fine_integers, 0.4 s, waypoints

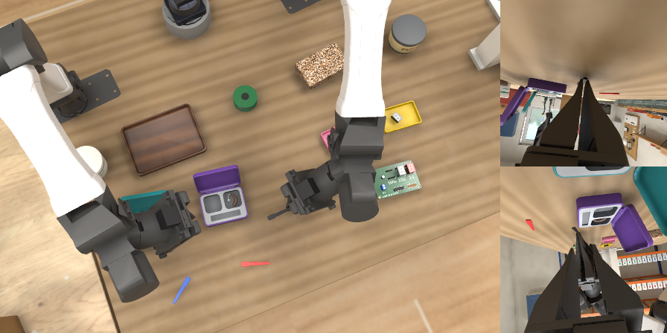R 422 -190 960, 8 75 -65, -100 10 -2, 22. L 469 -4 893, -2 -74 -67, 100 -3 0, 4. Camera 570 -152 1817, -22 12 -97, 47 88 0
42158,-18999,95965,-16199,17667,7206,2176,46871,-386,89308,17640,17013,-7749,366

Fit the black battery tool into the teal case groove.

42166,-19005,95966,-16198,17666,7202,2174,46664,-774,89887,17650,17037,-7801,210
